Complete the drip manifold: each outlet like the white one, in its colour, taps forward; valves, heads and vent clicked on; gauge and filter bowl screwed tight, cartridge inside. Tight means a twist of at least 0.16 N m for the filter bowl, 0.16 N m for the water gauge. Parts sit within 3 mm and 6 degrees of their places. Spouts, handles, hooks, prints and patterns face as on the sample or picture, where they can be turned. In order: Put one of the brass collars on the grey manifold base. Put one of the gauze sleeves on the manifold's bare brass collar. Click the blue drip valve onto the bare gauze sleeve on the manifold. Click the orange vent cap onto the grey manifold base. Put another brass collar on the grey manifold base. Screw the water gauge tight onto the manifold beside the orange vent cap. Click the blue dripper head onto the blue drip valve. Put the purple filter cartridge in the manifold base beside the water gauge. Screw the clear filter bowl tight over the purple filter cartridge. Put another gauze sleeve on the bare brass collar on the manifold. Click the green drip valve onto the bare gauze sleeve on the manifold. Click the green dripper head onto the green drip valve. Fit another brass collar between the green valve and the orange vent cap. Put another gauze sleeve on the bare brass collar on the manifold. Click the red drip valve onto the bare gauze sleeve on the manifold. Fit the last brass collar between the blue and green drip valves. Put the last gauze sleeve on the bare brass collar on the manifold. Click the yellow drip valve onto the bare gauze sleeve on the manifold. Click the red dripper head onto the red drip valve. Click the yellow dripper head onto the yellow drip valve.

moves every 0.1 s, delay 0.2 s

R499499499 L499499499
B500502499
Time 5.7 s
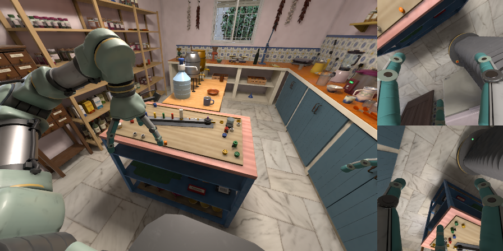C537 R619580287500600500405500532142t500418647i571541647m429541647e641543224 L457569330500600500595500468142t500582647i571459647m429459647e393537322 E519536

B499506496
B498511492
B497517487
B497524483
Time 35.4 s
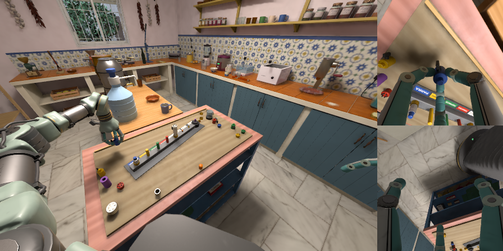C537 R619580287500600500405500532142t500418647i571541647m429541647e642543224 L401619380499600501471499596022t500520646i517490646m484491646e381561312 E519536

L547472462499530499500
L547473462499530500500
L547474463499530500500
L542480466499527500500
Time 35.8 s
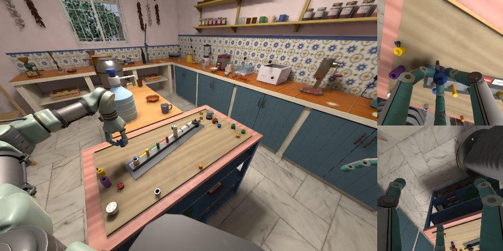C537 R619580287500600500405500532142t500418647i571541647m429541647e642543224 L418610367500600500507500600022t500520646i517490646m484491647e378558309 E519536

L535487471499522499500
L524501479500514499500
L514511486
L506512492
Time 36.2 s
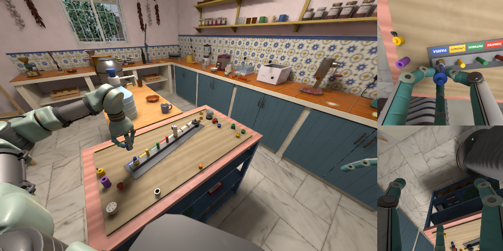C537 R619580287500600500405500532142t500418647i571541647m429541647e641543224 L431605356500600500535500594022t500520646i517490646m484491647e378556310 E519536

hold
hold
L500499499
hold
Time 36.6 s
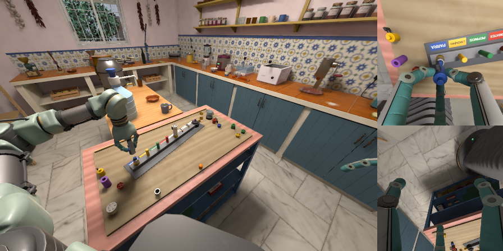C537 R619580287500600500405500532142t500418647i571541647m429541647e642543224 L432609355500600500536500593022t500520646i517490646m484491647e378558310 E519536

hold
hold
hold
L499499500
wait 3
L500507499
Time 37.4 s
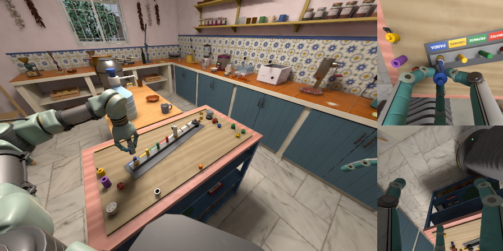C537 R619580287500600500405500532142t500418647i571541647m429541647e642543224 L432609355500600500536500593022t500520646i517490646m484491647e378558310 E519536

L500515499500501500500
L500521499e500503501
L500520499e501503501
L499516499
L500512499
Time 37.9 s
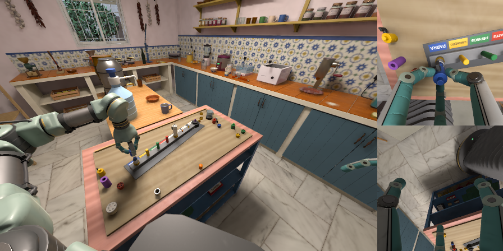C537 R619580287500600500405500532142t500418647i571541647m429541647e642543224 L432614355500600500537500593022t500520646i517490646m484491647e378559310 E519536

L500508499
L500504499t500489495i487508494m513507494
hold
hold
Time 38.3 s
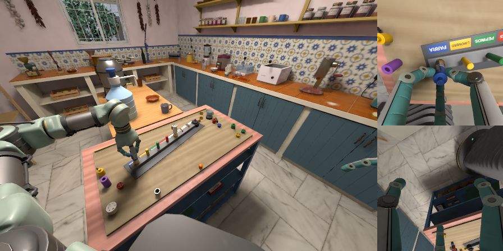C537 R619579287500600500405500532142t500418647i571541647m429541647e642542224 L432619355500600500537500593022t500520646i517490646m484491646e378559310 E519536

L499503499t500486493i483510490m517510490
L499506499t500476486i470517479m530517478
L499510498t500467477i461523465m539523464
L499513498i461523465
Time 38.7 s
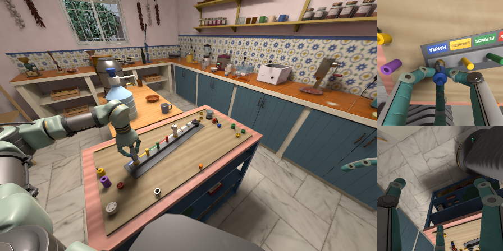C537 R619579287500600500405500532142t500418647i571541647m429541647e642543224 L432619355500600500537500593022t500519646i517490646m484491646e378560310 E519536

L499516498
L499518499t500469480i461523465
L498518499m539523464
L498513499
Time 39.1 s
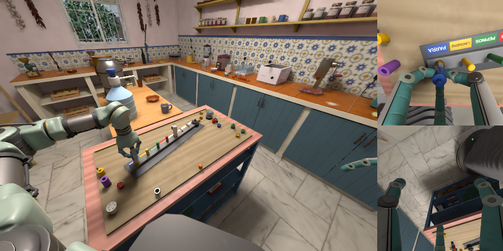C537 R619580288500600500405500532142t500418647i571541647m429541647e641543225 L432620356500600501537499593020t500517644i517490645m485491645e378561310 E519536

L498508498
L498503498
L498499498
L498496499
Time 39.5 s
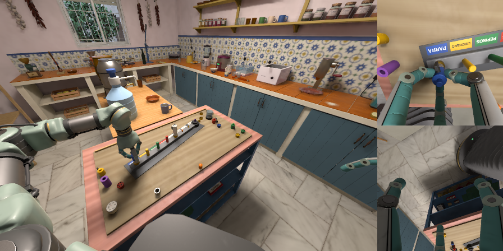C537 R619580288500600500405500532142t500418647i571541647m429541647e641543226 L432621356500600501537499593020t500517644i516490645m485491645e378561310 E519536

L499496499
L499496499
hold
hold
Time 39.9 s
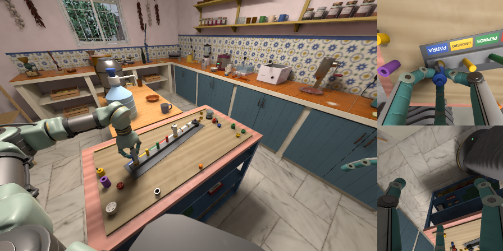C537 R619579287500600500405500532142t500418647i571541647m429541647e642542224 L432621355500600500537500593020t500518645i516490645m485491646e378560309 E519536

hold
Lt500483491i477513486m523513485
L499496499t500500499i499500500m501500500
Lt500501500i501499500m499499500
Lt500502500i502499500m498499500
Lt500503499i503499499m498499499
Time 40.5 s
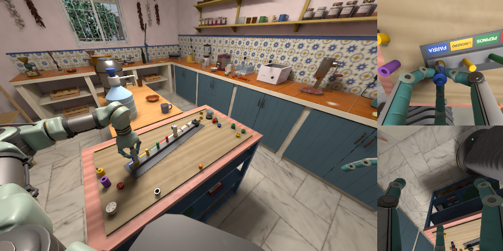C537 R619579287500600500405500532142t500418647i571541647m429541647e642542224 L432620355500600500537500593024t500520645i518489646m482490647e378560309 E519536

Lt500505500i504498500m495497499
Lt500506501i505498501m494496500
Lt500504502i504498501m496497501
L500498499
